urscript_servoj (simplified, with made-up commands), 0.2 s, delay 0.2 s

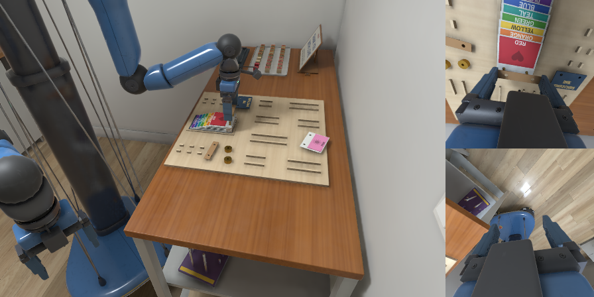R joints -7 9 105 0 -114 7, 474 -166 90, 0 0 -100, 0 -100 0, 94. L joints 50 -4 117 0 -113 166, 283 459 76, -1 0 -100, -58 81 1, 89. Torso joints 730. Base. Camera 940 -117 626, -60 48 -64, 66 75 -5
right: servoj([-0.1261, 0.1515, 1.8292, -0.0006, -1.9811, 0.1259])
right: rq_move(0)
left: servoj([0.8703, -0.0736, 2.0451, -0.0075, -1.9719, 2.8913])
left: rq_move(13)
set_torso([0.730])
set_base([0.000, 0.000, 0.0000])

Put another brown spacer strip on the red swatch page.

left: servoj([0.8423, -0.0765, 2.0361, -0.0019, -1.9597, 2.9225])
left: rq_move(24)
set_base([0.000, 0.000, -0.0002])
